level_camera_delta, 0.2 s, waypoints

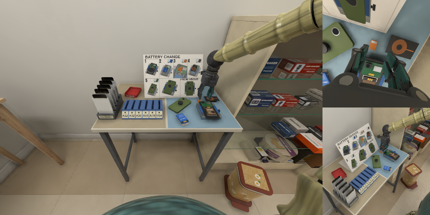R 285 402 629, 0 100 6, 100 0 0, 51. Base. Camera 468, 0 63 78, 100 0 0

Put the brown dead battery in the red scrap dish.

R508497416499500500500 B500500500
